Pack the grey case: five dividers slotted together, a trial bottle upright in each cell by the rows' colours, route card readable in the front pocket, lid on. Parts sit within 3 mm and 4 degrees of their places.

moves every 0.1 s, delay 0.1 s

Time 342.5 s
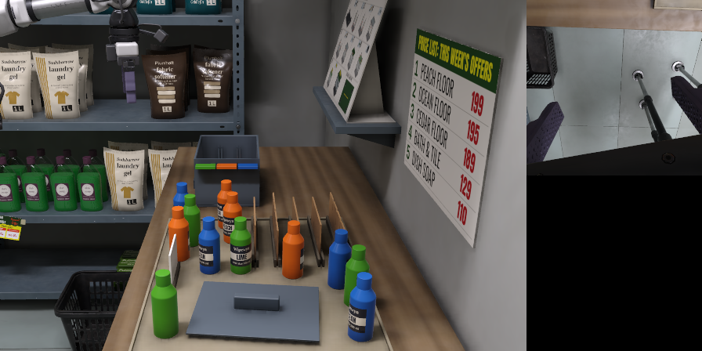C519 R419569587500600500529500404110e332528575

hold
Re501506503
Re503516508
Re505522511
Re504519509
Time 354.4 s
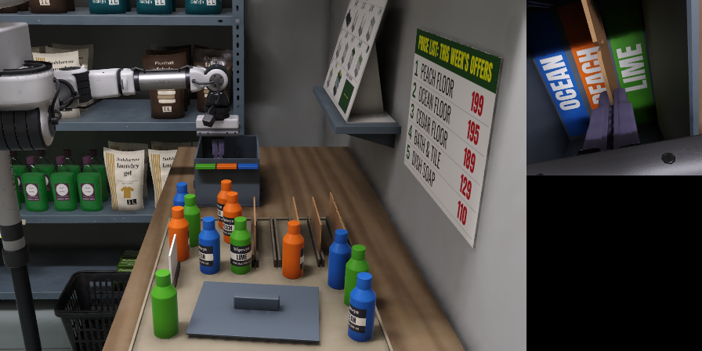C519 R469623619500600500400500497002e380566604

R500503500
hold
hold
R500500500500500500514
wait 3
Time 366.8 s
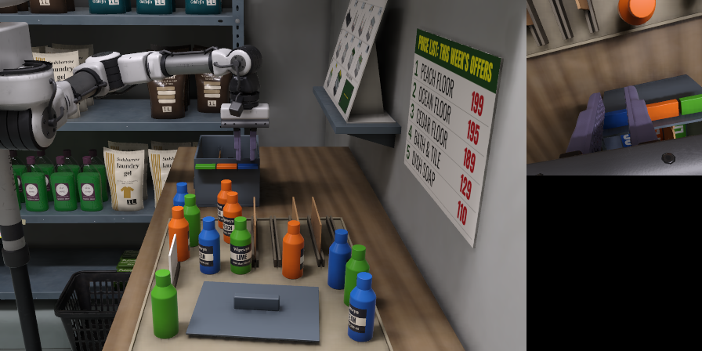C519 R489604574500600501400500497022e404556602

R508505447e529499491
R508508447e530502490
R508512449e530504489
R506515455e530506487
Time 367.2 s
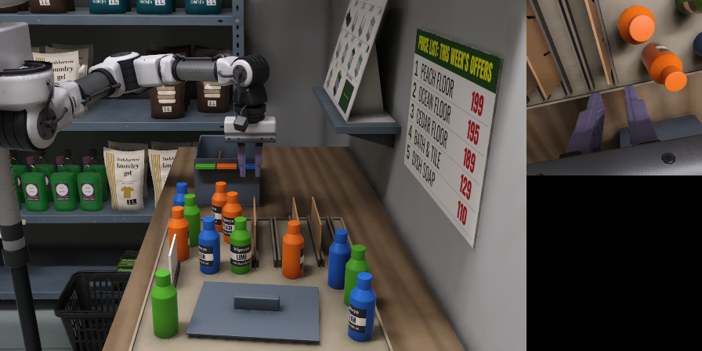C519 R493606550500600501400500497022e417556598

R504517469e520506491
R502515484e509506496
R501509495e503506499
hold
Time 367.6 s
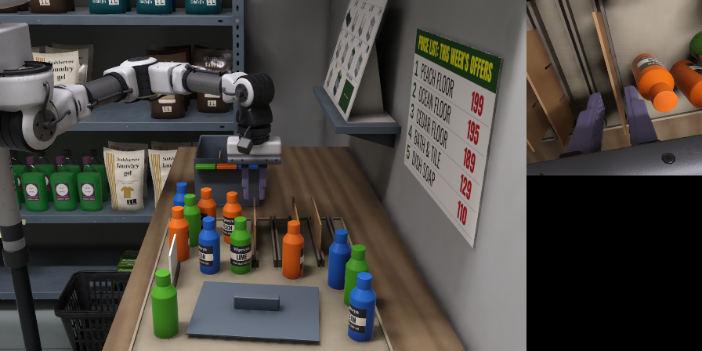C519 R495613536500600501400500497022e426558594

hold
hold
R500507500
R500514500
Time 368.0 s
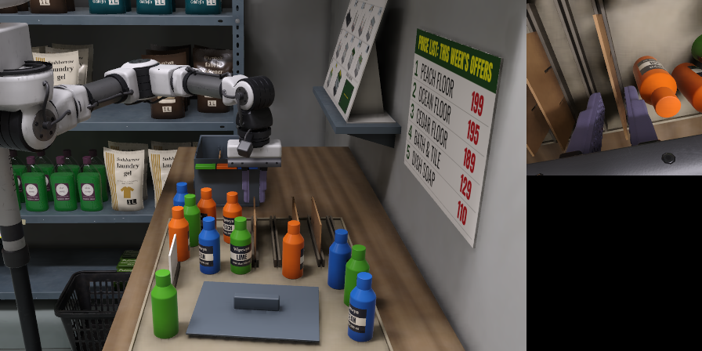C519 R495614536500600501400500497022e426559594

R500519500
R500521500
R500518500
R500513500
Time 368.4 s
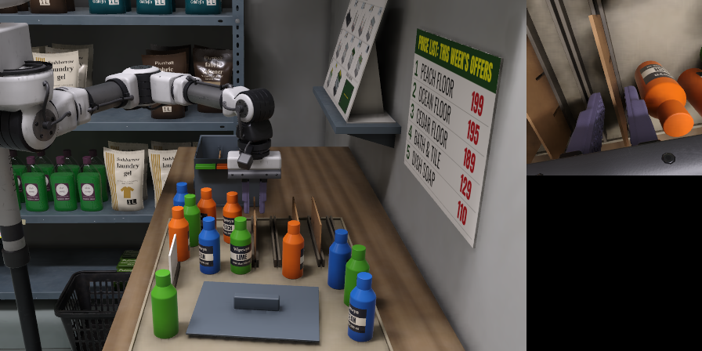C519 R495621536500600500400500497022e427563594

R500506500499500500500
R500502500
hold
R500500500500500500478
